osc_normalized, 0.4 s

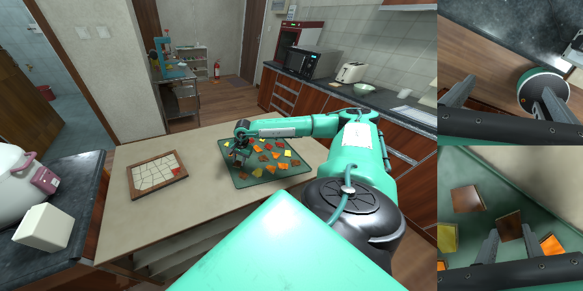R 462 -448 846, 0 0 -100, 92 38 0, 39. L 498 464 1057, 0 0 -100, 0 -100 0, 110. Base. Head -37 42. Camera 120 -51 1428, 59 -45 -67, -61 -79 0

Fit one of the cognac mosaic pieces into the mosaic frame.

[0.004, 0.000, -0.003, 0.000, 0.004, 0.000, 1.00, 0.000, 0.000, 0.000, 0.000, 0.000, 0.000, -1.00, 0.000, 0.000, 0.000, 0.000, 0.000]
